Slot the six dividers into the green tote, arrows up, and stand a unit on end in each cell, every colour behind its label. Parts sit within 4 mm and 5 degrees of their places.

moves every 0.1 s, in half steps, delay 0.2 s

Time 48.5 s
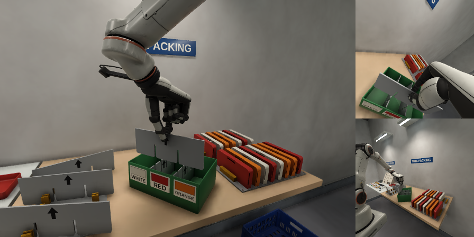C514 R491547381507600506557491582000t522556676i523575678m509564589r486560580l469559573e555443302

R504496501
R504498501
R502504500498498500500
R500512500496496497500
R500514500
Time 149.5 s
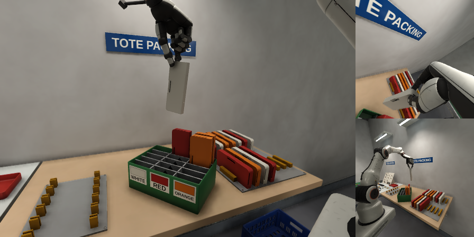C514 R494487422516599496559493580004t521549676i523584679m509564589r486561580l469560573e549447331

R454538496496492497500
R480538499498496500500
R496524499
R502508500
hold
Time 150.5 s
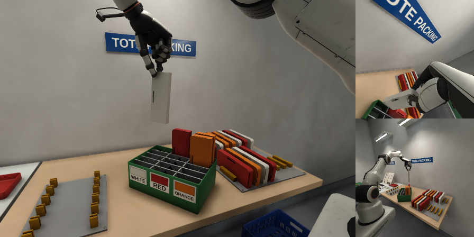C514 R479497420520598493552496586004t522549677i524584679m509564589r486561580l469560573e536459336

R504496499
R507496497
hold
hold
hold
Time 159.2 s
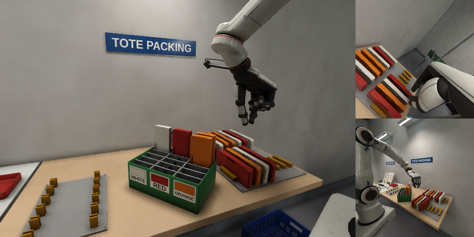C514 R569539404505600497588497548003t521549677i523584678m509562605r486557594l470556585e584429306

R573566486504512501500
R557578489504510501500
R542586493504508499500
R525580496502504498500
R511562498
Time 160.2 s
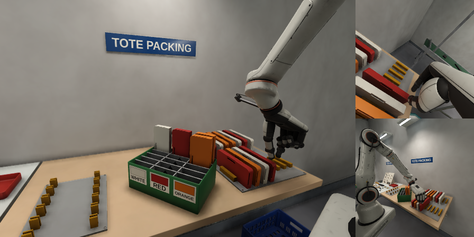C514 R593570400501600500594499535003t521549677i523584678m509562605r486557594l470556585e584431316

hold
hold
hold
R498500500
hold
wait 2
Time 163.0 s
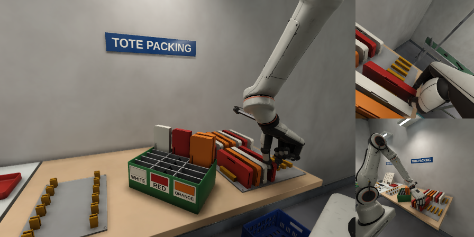C514 R593581400501600501594499534005t522547677i522585678m509562601r486557590l470556581e581434326

R499430504510500504500i501493498m500500496r500501496l500501497
R494414513513500506500
R489410531515500507500t501508498m500500496r499502498l500501498
R482420548515500507500
R475434565515500505500
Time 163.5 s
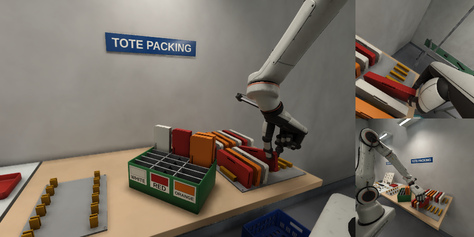C514 R592568402498600508594499534005t521547677i522584679m509563595r486558584l470558576e585430312

R471448576513500504500
R471462576513500504500
R474472569512500504500
R480466549510500504500
R489448529
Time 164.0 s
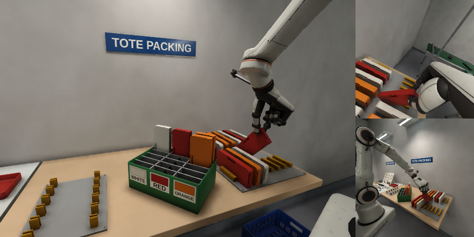C514 R585551420494598521594499534005t521547677i522584679m509563592r486559583l469558575e585430311

R496436512
R499440506
R498460502
R500482500
hold
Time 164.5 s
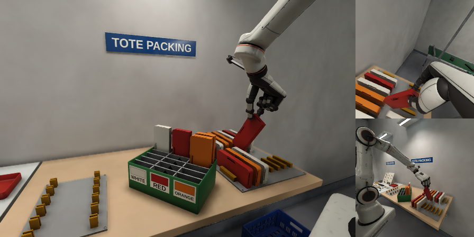C514 R582538429492597525594499534005t521547677i522584679m509563592r486559583l469558575e586430310

hold
hold
R498474500t502514496i502487496m500500501l501500501
R492446499500498500500t503523493i503479492
R483422493498496500500t504528491i505474490m500500499r500501499l500500499
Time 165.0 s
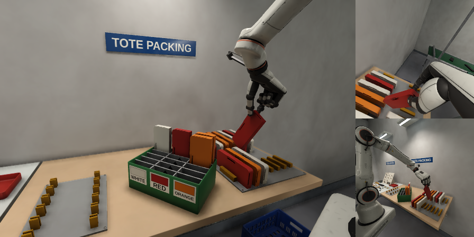C514 R582536429492597525594499534005t521547677i522584679m509563592r486559583l469558575e586430309

R469412489496494497500i505474490m500501498r500501497l500501498
R456414486495490495500m500501497l500501498
R442420484493486493500i503473490r500501498
R432430481491484492500
R424438479489484492500
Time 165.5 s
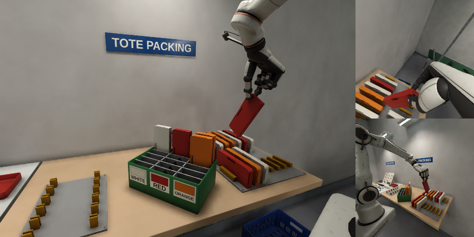C514 R575516427493597522592498539004t522548677i524584679m510564590r486560581l469559573e587429302

R418446478489482492500
R413454475489480490500
R411460475489480490500
R409464475487480492500
R409468475487480492500
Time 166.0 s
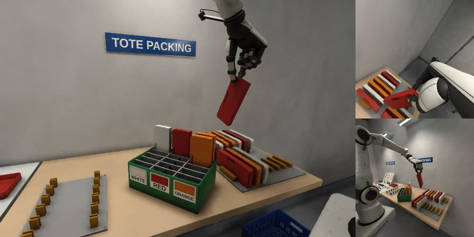C514 R557501421498599514585494552004t522548677i522584679m510564589r486561580l469559573e585429304

R407472472488478490500
R405476472488478490500
R405478474487478492500
R405482474487478492500
R405486472488478490500
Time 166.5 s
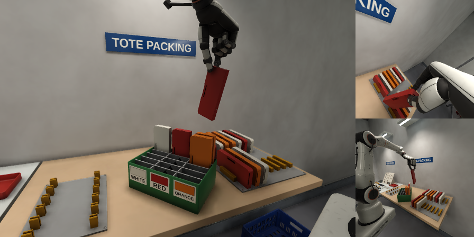C514 R529491412508600503572492569004t522548677i522584679m510564589r486561580l469559573e576431310

R405496472488480490500
R409506473489480492500
R425520477491482494500
R446530483493486495500
R469538491
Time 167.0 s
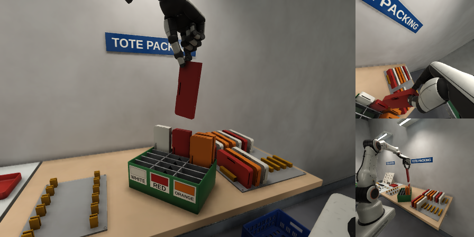C514 R506488405518598495558494582004t522548677i522584679m510564589r486561580l469559573e561437318

R488536496
R500522498500498502500
R504506501
hold
hold
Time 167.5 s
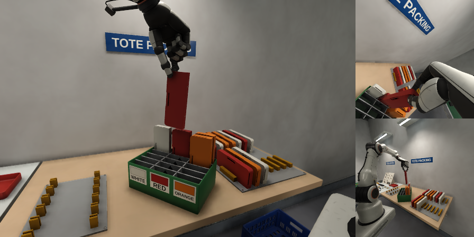C514 R495497402522597493550495587004t522548677i522584679m510564589r486561580l469559573e555439319

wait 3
R504498499
hold
R504496499
hold
R504498499
R502502498498500498500
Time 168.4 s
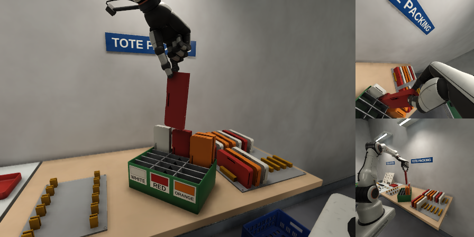C514 R495497402522597493550495587004t522548677i522584679m510564589r486561580l469559573e556439319

R499514494499500494500
R495528491500500488500
R494536487500500486500
R494542489500500486500t505527490l500500499
R499554492
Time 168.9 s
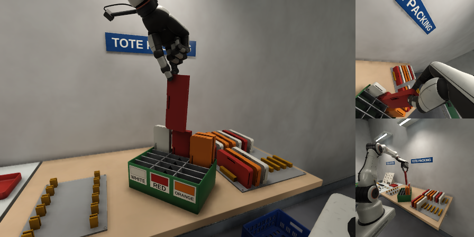C514 R495501401527596492549493587004t522548677i522584679m510564589r486561580l469559573e553440320

R503570496498500498500
R504572499
R502568500500500500500
R502550500t502526491l501500500
R502534498
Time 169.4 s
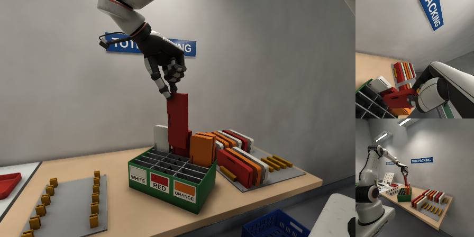C514 R494517399533594492549490587004t524549677i522584679m510564589r486561580l468559572e549443321

R502524498
R502520498
R504512501
R504504501
hold
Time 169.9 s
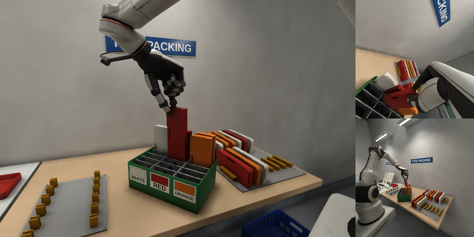C514 R494528399533594492549490587004t524549677i522584679m510564589r486561580l469559572e547444322

R502498498
hold
R502498500
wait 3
R504510499500496502500
R504524499500492502500
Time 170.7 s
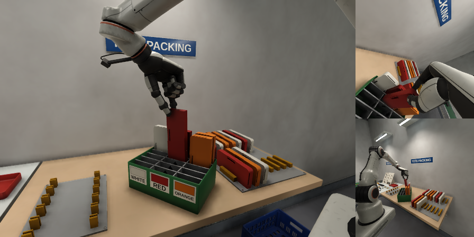C514 R494529400533594492549490587004t524549677i522584679m510564589r486561580l469559572e547444322

R504528499500492502500
R502522498500492502500t501526491i505473489
R502512498
R502502500
hold
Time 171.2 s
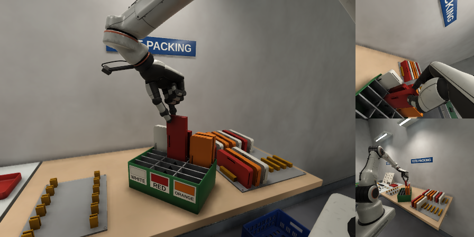C514 R495535400533594494543491590004t523549677i524584679m510564589r486561580l469559572e548444321

hold
hold
R502498498502504500500
R502498498502508498500
R502498500503508496500
R504498501500508498500
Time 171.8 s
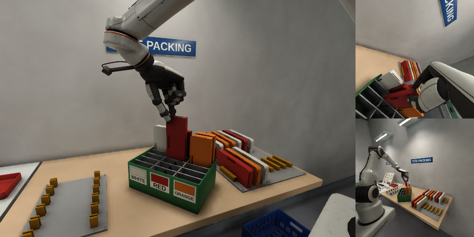C514 R495535400532594494544490589004t523548677i525584679m510564589r486561580l469559572e548444322

hold
hold
R502498498500500498500
hold
hold
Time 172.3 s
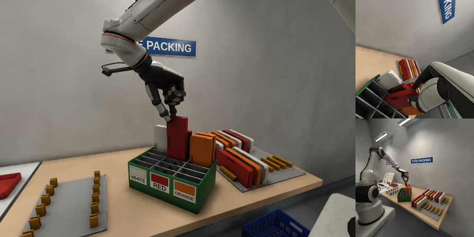C514 R495535400533594493549489587004t523548677i525584679m510564589r486561580l469559572e546445323

hold
R502518498
R502536498
R502544500502500500500
R502538500
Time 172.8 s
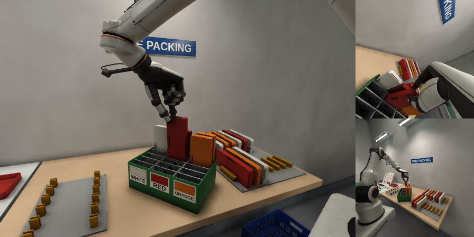C514 R495537399534594493549489586004t523548677i525584679m510564589r486561580l469559572e545446323

R502532498t503526491
R502528498
R502522498
R504514499
R504506501
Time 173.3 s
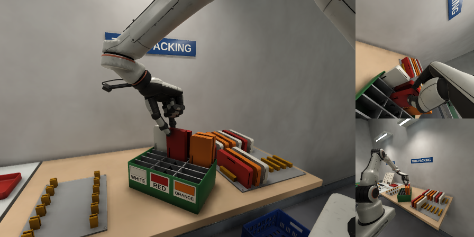C514 R494548400534594494549488586004t523548677i525584679m510564589r486561580l469559572e542448324

R502504500
hold
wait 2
Rt502513496i501486495
R502500498t501500500i500499500
R501500496t500499500i500501500
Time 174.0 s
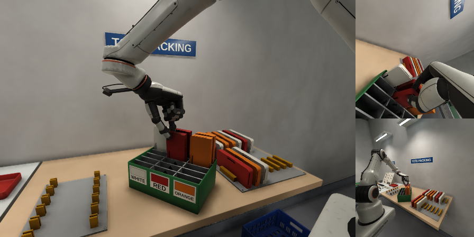C514 R494550399534594494549488586004t523548677i525584679m510564589r486561580l469559572e542449325

R501498496t500499500i500501500
R502492498t500498500i500501500
R504484501t500497500i500502500
R504482503t500496500i499504499m500498504r500499502l501498504
R505486505t499498500i498503499m500498510r500497509
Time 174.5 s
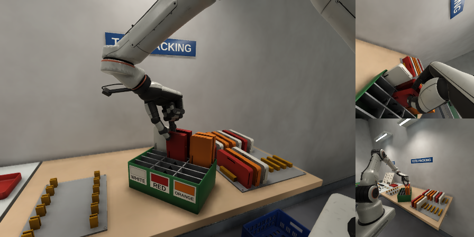C514 R494550399534594494549488586008t523546677i524587679m510564589r486561580l469559572e542449325

R505490505m499498511r500499507l501497508
R505488505t499501500m499500508r500499504l500499505
R508470501i499499500m499501506r500500503l500500504
R512454500500502500500t499504500i499497500m500501505r500498506l501499505
R533450499501508504500t499505500i500495500l501499504
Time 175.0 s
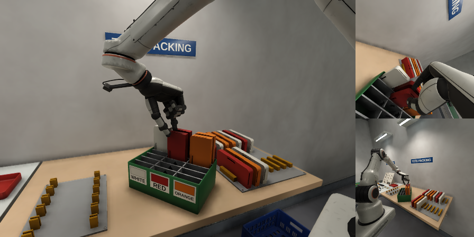C514 R495547400534594494549488586011t522543677i523590678m509561601r486559587l469556580e543448325

R557458497503512507500t500504499i500496499m500500501
R586470496505516507500t501511497i502489497m500500497r500501498l501501498
R602480495505522509500t500503499i500497499m500500499r500501500l501500500
R610490496505524509500t500506499i500494499m500500498r500500498l500500498
R612496495507524509500t501509497i501492497m500500495r500500496l500500496
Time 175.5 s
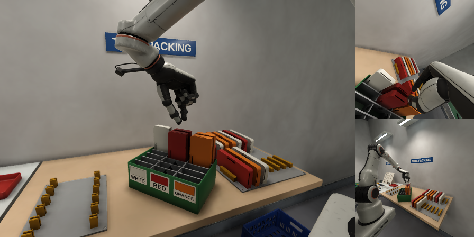C514 R506536400529595494556488582001t522550676i523583677m509562605r486557593l470556584e554440321

R610502494507524509500t501508497i502492497l501501496
R610504494507524509500t499492502i499508502m500500503r500500503l500500503
R610508494507524507500i498509503m500499505r500500503l500500502
R610512494505522507500r500500503l500500503
R610518494505522507500m500500502r500500502l500500502
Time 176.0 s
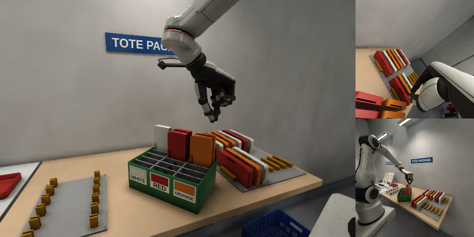C514 R536536398517598494575491566000t522556674i524577675m509562601r486557590l470556581e572432313

R607524494507524507500
R602534495507524507500
R598544494507522507500
R590558495505518507500l501500500
R578570495505516505500
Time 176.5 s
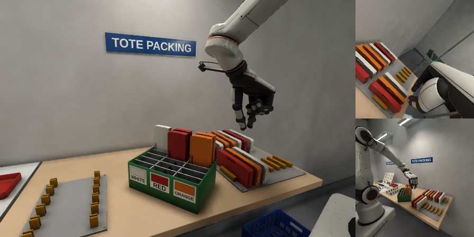C514 R564542397506600497588496548003t521549676i522584678m509562606r486557594l469556585e584429304

R560584496504514503500
R539590498504508501500
R522578500502504498500
R508556499
R500528500
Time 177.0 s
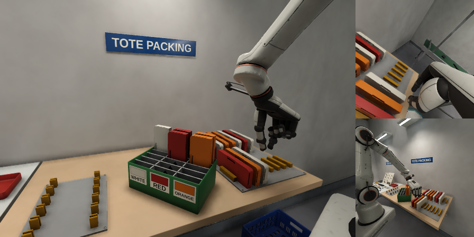C514 R583562396500600500594500535003t521549676i522584678m509562606r486557594l470556585e584430309

R500508498
hold
hold
hold
hold
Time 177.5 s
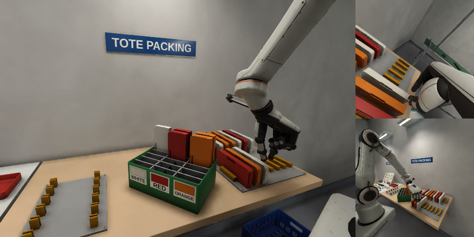C514 R584570396501600500594499535003t521549676i522584678m509562606r486557594l470556585e582431315

R498500502
hold
R498500500
hold
hold
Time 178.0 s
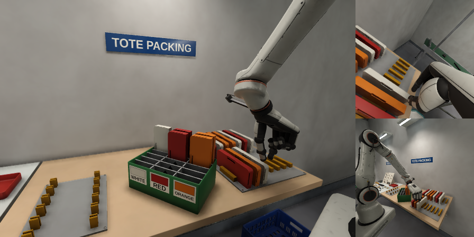C514 R584570396501600500594499535003t521549676i522584678m509562606r486557594l470556585e582431315

hold
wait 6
R502514500500502502500t500496500i499504500
R504528501
R504532501
R502528500502500500500
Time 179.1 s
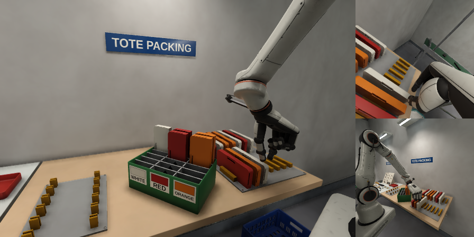C514 R583571396501600500594499534004t521548676i522585678m509562606r486557594l470556585e581431316

R502524498
R502520498
R502518498
R500516498
R500510500
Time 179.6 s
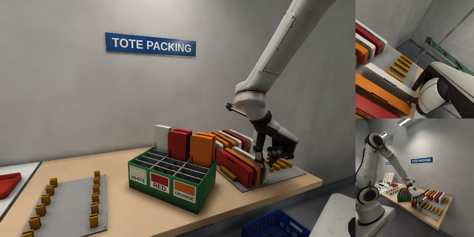C514 R584579397500600500594500534008t521545676i522588678m509562606r486557594l470556585e579433322

hold
hold
Rt500502500i500498500
Rt500505500i500496500
hold
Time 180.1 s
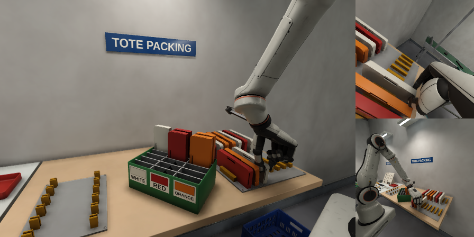C514 R584581397500600501594500534008t521545676i522588678m509562606r486557594l470556585e578434324

Rt500501500i500499500
Rt501504499i501496499m500500498r500500498l500500498
Rt501505498i501495498m500499495r500500496l500500496
Rt501507498i501493498r500500496l501500496
Rm500500495r500500496l501501496
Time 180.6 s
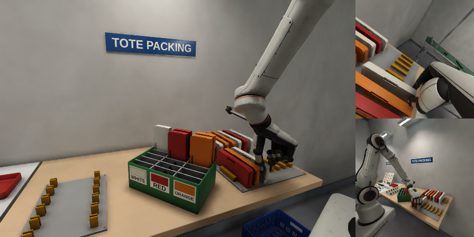C514 R584581397500600501594500534006t521547677i522586678m509562605r486557593l470556584e578434324

R500494498m500500495r500500496l501501496
R500470498504500501500r500500496
R500442500508500503500m500500496r499501496l500501497
R496420510511500506500m500500496l500501497
R492410523515500507500
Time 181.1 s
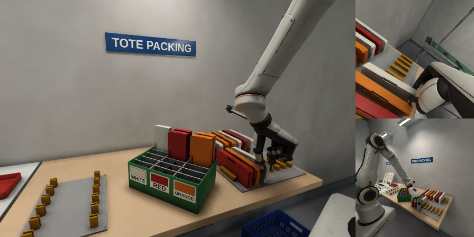C514 R584580396500600501594499534005t521547676i522585678m509562598r486557587l470557578e579433321

R485416540515500505500m500501497r500502498l500501499
R479428555515500505500
R472442572513500504500
R471454578513500504500
R474468573512500504500
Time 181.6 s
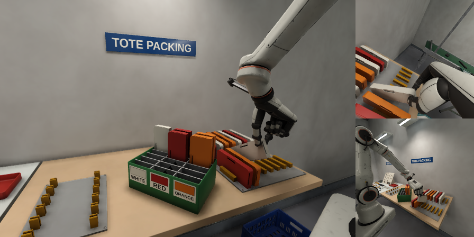C514 R580557406495599515594500534005t521547676i522585678m510563592r486559582l469559575e586430307

R478472561512500504500
R485458540
R492440521
R497438508504500503500
R497448504
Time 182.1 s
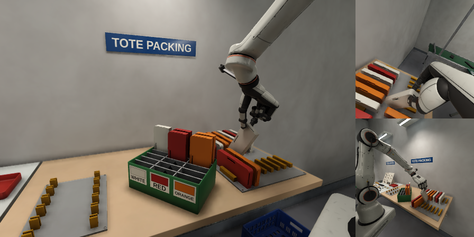C514 R573546424492597524594500534005t521547676i522585678m510563592r486559582l469559575e583431312

R500470502
hold
hold
hold
hold
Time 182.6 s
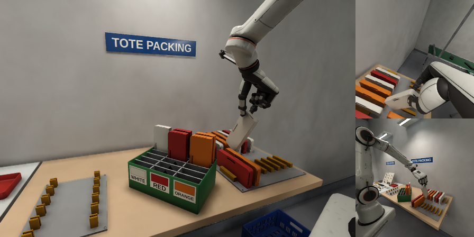C514 R573536426491596525594500534005t521547676i522585678m510563592r486559582l469559575e585430308

hold
hold
R502498498
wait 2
R500498498
R498484498t502512497i502489497m500500501l501499501
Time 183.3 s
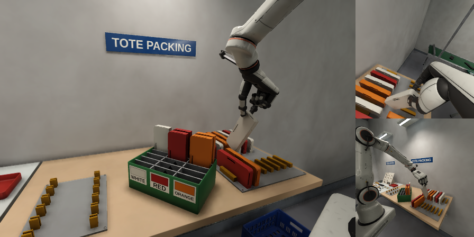C514 R573536425491596525594500534005t521547676i522585678m510563592r486559582l469559575e585430308

R496458497500500498500t502521493i503480493
R486432498498498498500t503526491i504475490m500501499r499501499l500500499
R470414497496494497500m500501498r499501498l500501498
R454410494493490495500m500501497
R439416492493488493500i504476491r500501498
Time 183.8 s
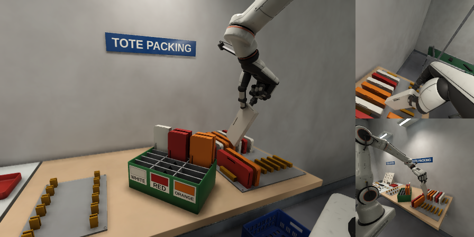C514 R571525425492597524594499535004t521548676i522584678m510563592r486560582l469558574e586429306

R424426491491486492500l500500499
R416436490489484492500
R412444491489482492500
R408452491489480490500
R402458490489480490500
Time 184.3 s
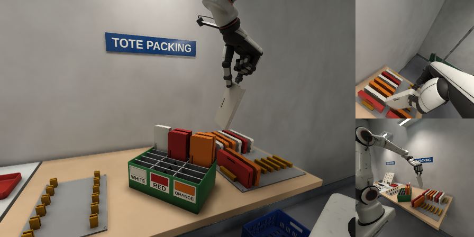C514 R552504422497599516588495547004t521548676i522584678m510564590r486561580l468559573e584430306

R400464489487480492500
R398468489487480492500
R399472487489480490500
R399474487489480490500
R399476487488480490500
